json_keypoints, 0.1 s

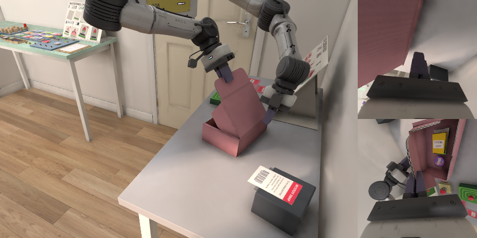R 507 -17 1021, 61 17 -77, -74 -21 -63, 2. L 645 57 909, -3 -33 -94, 91 39 -16, 0. Base. Camera 1073 -552 1352, -72 44 -54, 52 85 0
{"right": {"points": [433.8, -37.7, 1113.6, 515.1, -14.5, 1027.7, 498.6, -19.2, 1013.7]}, "left": {"points": [647.6, 96.5, 1022.6, 653.6, 61.2, 907.6, 635.4, 53.5, 910.8]}, "base": [0.0, 0.0, 0.000]}

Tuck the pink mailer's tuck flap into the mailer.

{"right": {"points": [434.0, -38.0, 1113.0, 514.2, -15.0, 1026.2, 499.2, -19.3, 1013.5]}, "left": {"points": [655.3, 69.8, 994.6, 651.9, 35.7, 879.2, 633.0, 29.9, 883.2]}, "base": [-0.1, -0.1, 0.000]}
